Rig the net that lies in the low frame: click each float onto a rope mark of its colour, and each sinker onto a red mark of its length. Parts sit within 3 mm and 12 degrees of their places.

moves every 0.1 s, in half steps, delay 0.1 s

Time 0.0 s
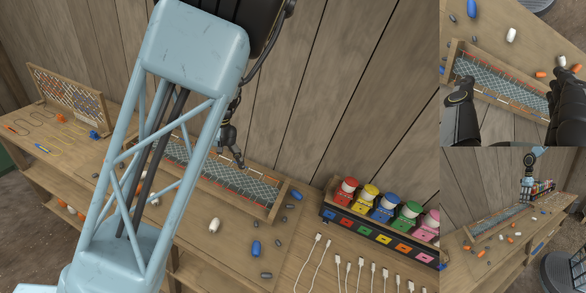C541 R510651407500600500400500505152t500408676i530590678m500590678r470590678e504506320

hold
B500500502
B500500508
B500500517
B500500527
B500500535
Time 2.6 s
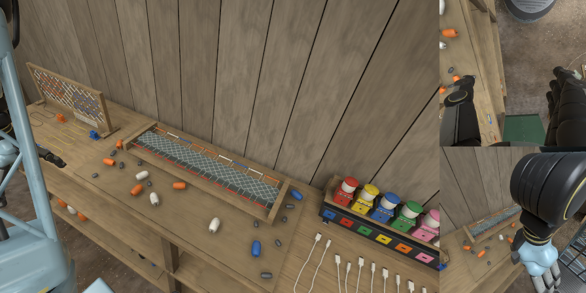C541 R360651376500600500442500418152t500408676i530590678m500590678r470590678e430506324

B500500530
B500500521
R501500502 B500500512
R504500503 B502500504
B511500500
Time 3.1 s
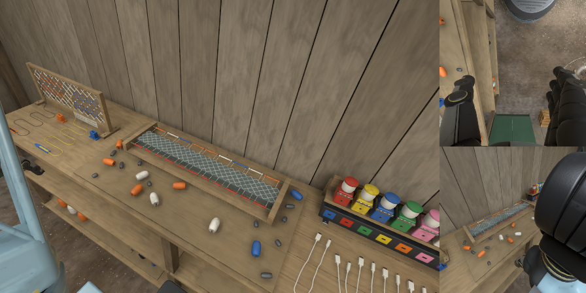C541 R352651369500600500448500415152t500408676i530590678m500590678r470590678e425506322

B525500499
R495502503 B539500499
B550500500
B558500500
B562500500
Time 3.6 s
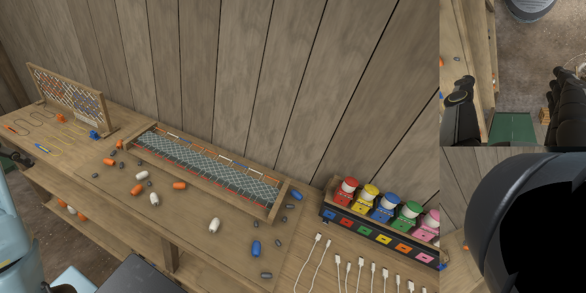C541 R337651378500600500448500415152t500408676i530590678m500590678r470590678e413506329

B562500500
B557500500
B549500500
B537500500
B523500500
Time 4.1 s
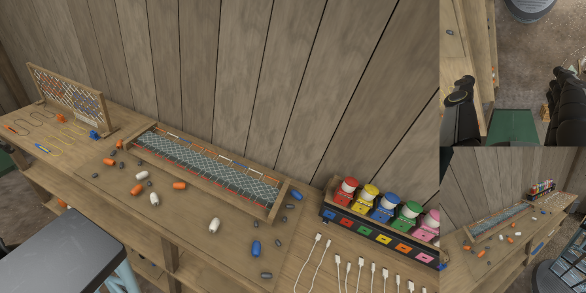C541 R310651394500600500448500415152t500408676i530590678m500590678r470590678e384506347

B509500499
B501500495
B499500487
B500500477
R501500502 B500500468
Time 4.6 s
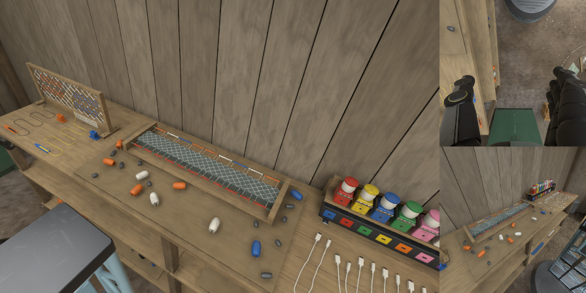C541 R313651399500600500445500417152t500408676i530590678m500590678r470590678e385506349

B500500460
R503498501 B500500452
R501500502 B500500445
B500500439
B500500433
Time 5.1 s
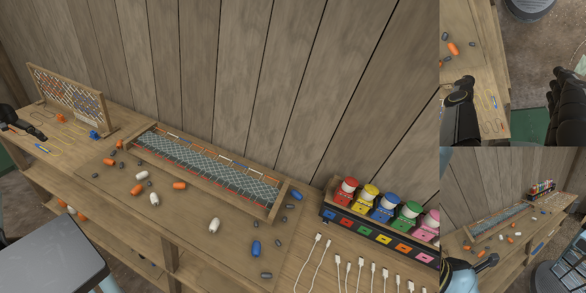C541 R336651417500600500431500428152t500408676i530590678m500590678r470590678e397506354

B500500428
R503500501 B500500425
R503500501 B500500422
B500500420
B500500419
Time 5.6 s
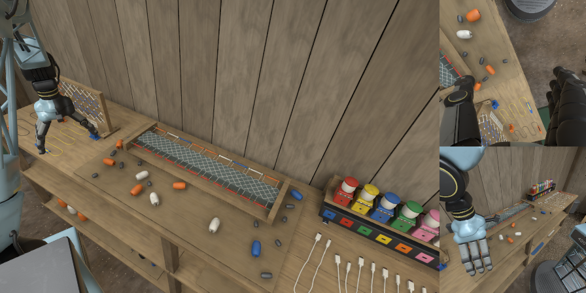C541 R376651435500600500414500449152t500408676i530590678m500590678r470590678e419506358

B500500420
B500500421
B500500424
B500500427
B500500431
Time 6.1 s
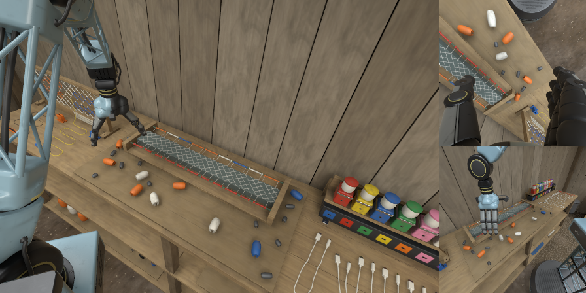C541 R417651441500600500404500473152t500408676i530590678m500590678r470590678e436506356

B500500436
B500500442
R497500499 B500500449
B500500456
B500500464
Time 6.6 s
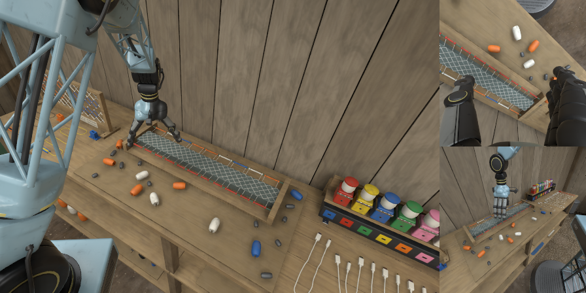C541 R451651438500600500400499494152t500408676i530590678m500590678r470590678e453506351

B500500472
R498500501 B500500482
B500500491
R496500502
hold
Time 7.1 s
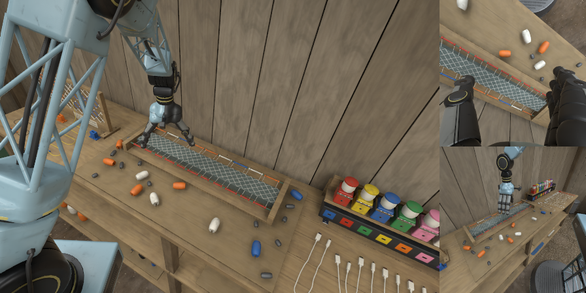C541 R462651435500600500400500501152t500408676i530590678m500590678r470590678e459506348

hold
R497502499
R488512495500504500500t500503500i500496500m500496500r500496500
R475528491500510500500t500507500i500493500m500493500r500493500
R454550482499518498500t500510500i500490500m500490500r500490500
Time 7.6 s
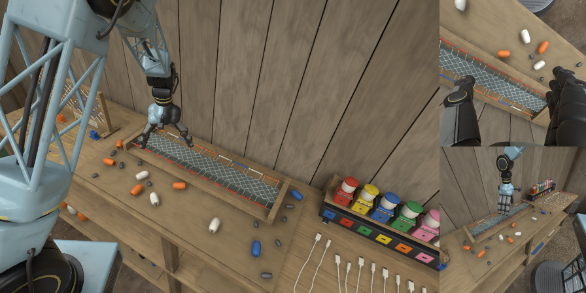C541 R459654434500600500400500505152t500411676i530586679m500586679r470586679e458506349

R434570474501524497500t500511499i500490499m500490499r500490499
R422584469501530497500t500509499i500490499m500490499r500490499
R419588469501532497500t500507500i500490500m500490500r500490500
R422588469499530498500t500506500i500490500m500490500r500490500
R425584470499528498500t500507500i500489500m500489500r500489500
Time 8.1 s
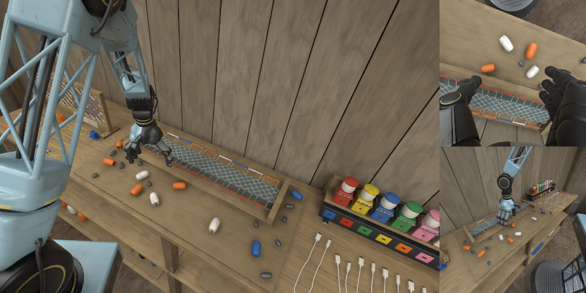C541 R441675427502600499405502530123t500424676i530570678m500570678r470570678e448510362

R430586472499526498500t500507500i500489500m500489500r500489500
R433590473499526498500t500508499i500489500m500489500r500489500
R446582479500520500500t500508499i500489500m500489500r500489500
R467564486502512499500t500509500i500488500m500488500r500488500
R487540493t500509500i500495500m500495500r500495500
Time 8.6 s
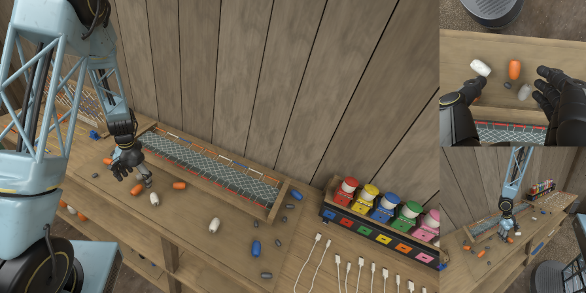C541 R426695421503600498412504548097t500434676i530555678m500555678r470555678e436518376

R496520497t500510500i500495500m500495500r500495500
R498506501500500500500t500511500
Rt500499500i500499500m500499500r500499500
R500500500t500511500i500492500m500492500r500492500
Rt500501500i500499500m500499500r500499500
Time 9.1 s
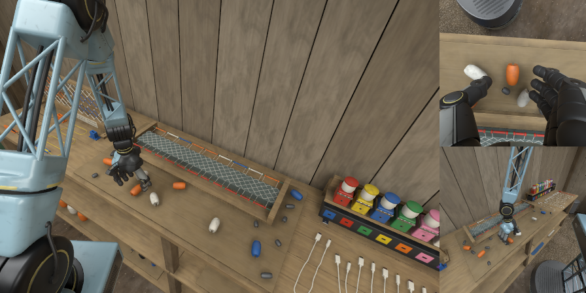C541 R425699420503600498413504549080t500444676i530548678m500548678r470548678e432522381

Rt500504500
Rt500502500i500503500m500503500r500503500
R503500501
hold
hold
hold
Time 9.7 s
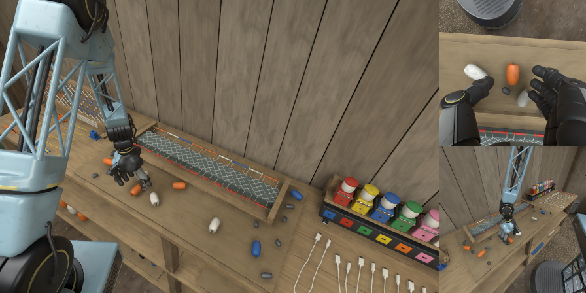C541 R425699421503600498413504549075t500449676i530548678m500548678r470548678e432522381

R502520499t500502500i500498500m500498500r500498500
R504540498t500505500i500494500m500494500r500494500
R504546500t500509500i500491500m500491500r500491500
R502536499t500511500i500489500m500489500r500489500
R501524497t500512500i500489500m500489500r500489500
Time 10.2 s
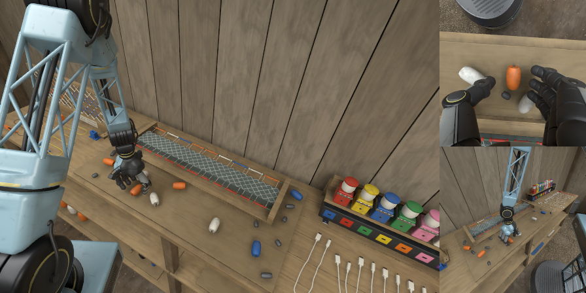C541 R426705421503600498413504549067t500453676i530543678m500543678r470543678e431526385

R500514500t500512500i500488500m500488500r500488500
R500506500t500512500i500488500m500488500r500488500
Rt500513500i500488500m500488500r500488500
Rt500502500i500499500m500499500r500499500
Rt500511497i500495499m500495499r500495499
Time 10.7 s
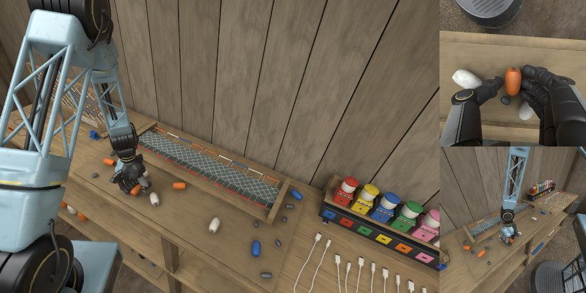C541 R426709420503600498413504549031t500471676i530524678m500525678r470524678e430529388

Rt500523490i500489496m500487495r500489496
R500498500t500535483i500481493m500480493r500481493
R500496500t500533483i500482493m500477491
R500490500t500533484i500481493m500475491r500484494
R500476500
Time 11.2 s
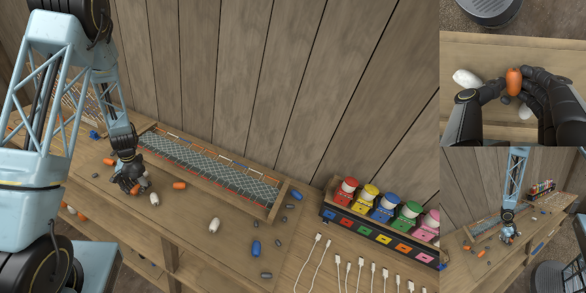C541 R426708420503600498413504549026t500477674i530522677m500526678r470520677e430528387

R505458502500504500500
R524438514498514501500
R544428531498524501500
R567438548500536500500
R579458557500544500500
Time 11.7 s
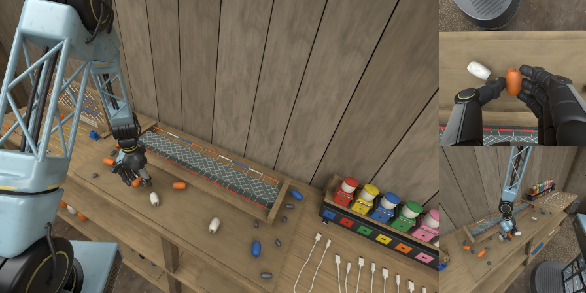C541 R432695425503600498420504559026t500477674i530522677m500526678r470520677e438520377

R586478563500548500500
R589492563501550502500
R587498564501550502500
R589498563500550500500
R589500563499548498500
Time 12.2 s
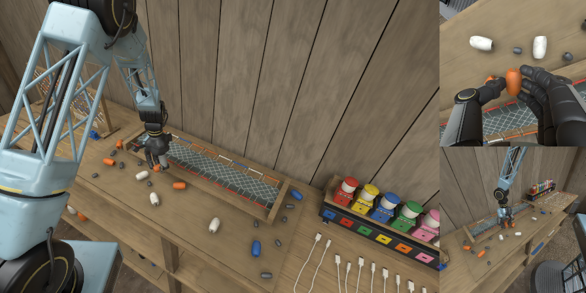C541 R454690441501600497453503588026t500477674i530522677m500526678r470520677e449525380

R589500563502548499500
R589500563502550499500
R588500562502550499500
R586500563502548499500
R586500563502548499500
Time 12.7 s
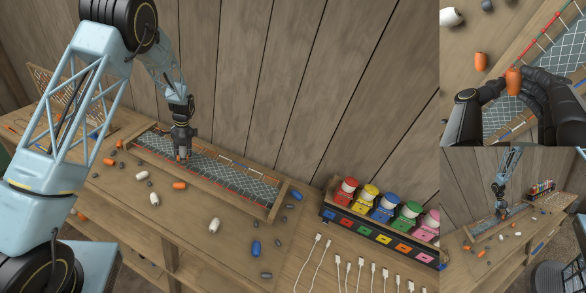C541 R478690458500600496496504600026t500477674i530522677m500526678r470520677e456535387

R589500563500550500500t500532485m500474490r500484494
R586500563500550500500
R582502560502546499500
R574502553502540499500
R556506540502530499500
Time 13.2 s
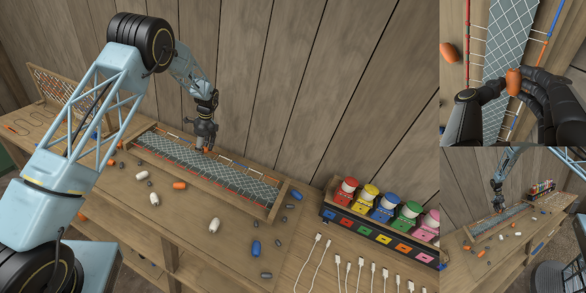C541 R500691474498600496539504592026t500476674i530522677m500526678r470520676e463550396

R535508527502520499500
R516508512501510497500
hold
R500502500
R502500499
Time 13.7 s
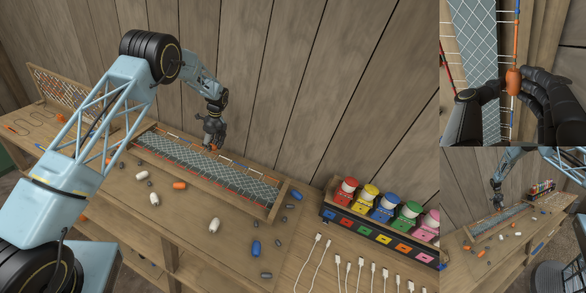C541 R506692479498600496550504586026t500476674i530522677m500526678r470520676e464555398

hold
Rt500531486
R497502499
R499510498
R501520497
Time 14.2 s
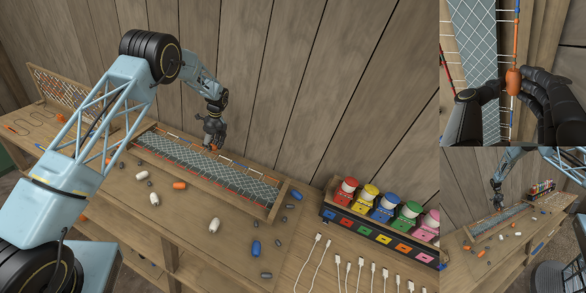C541 R507693479498600497550504586026t500476674i530521677m500526678r470520676e464555398

R504530498500502500500
R502536499
R500536500
R499534498
R500528500
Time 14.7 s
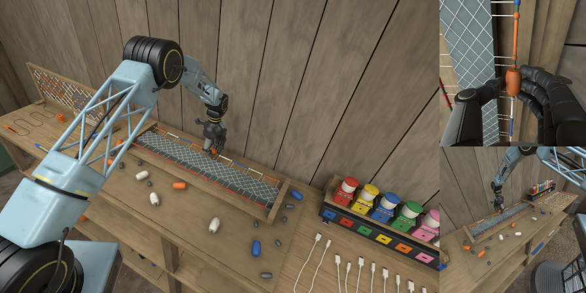C541 R507701479498600497551504586026t500476674i530521677m500525678r470519676e465560400

R499534498
R499536498t500534483i500483494m500478493
R499534498
R501518497
R501504497
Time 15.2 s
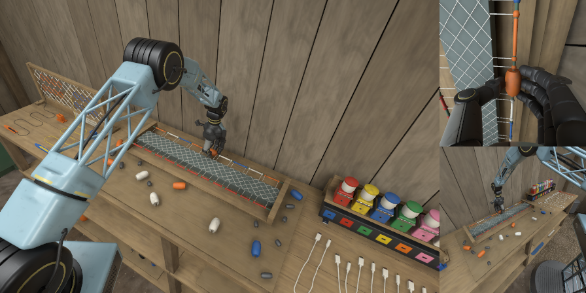C541 R507701479499600498551502586026t500476674i530520676m500525677r470519676e465560400

R501498497
R501496497
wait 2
Rt500518493i500491497m500489497r500492497
Rt500500499i500499500m500499500r500499500
R502492499t500499500i500501500m500501500r500501500
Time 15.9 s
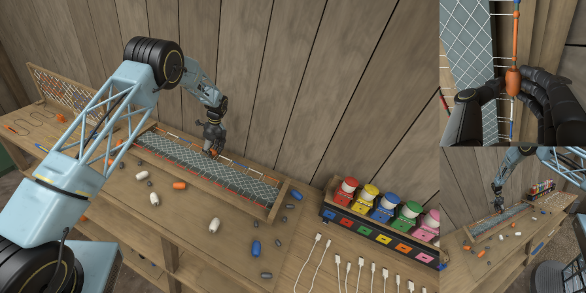C541 R507701479499600498551503586027t500475674i530521677m500526678r470519676e465559400

R503484501
R502470499t500500499i500501500r500501500
R493456492500502500500m500501500
R470446471500508500500t500495500i500507500m500505500r500508500
R446442443500514500500t500490501i500511500m500509500r500512501
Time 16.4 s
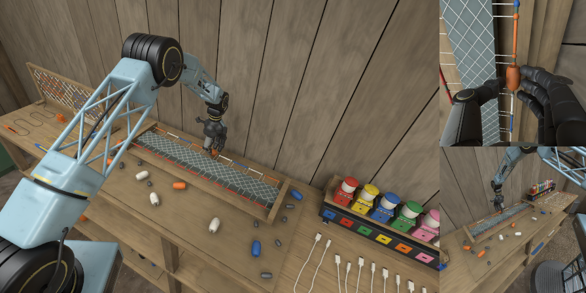C541 R506694477499600497552503585031t500474674i530523677m500527678r470521676e463552397

R427452419500520500500t500487502i500514501m500511500r500515501
R417470406498524501500t500485501i500514501m500512500r500515501
R413488402498526501500t500486501i500513501m500512500r500514501
R412494400498526501500t500487500i500512500m500511500r500512500
R409498399498526501500t500492500m500506500r500508500
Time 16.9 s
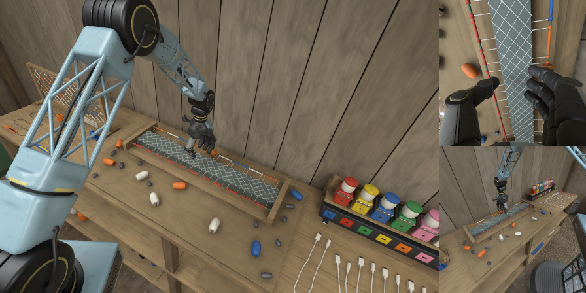C541 R489685458498600498566502575061t500458675i530540678m500542678r470540678e452533387

R412500400498526501500
R412502400498526501500
R412504400498526501500
R412508400498524501500
R414518403496524502500
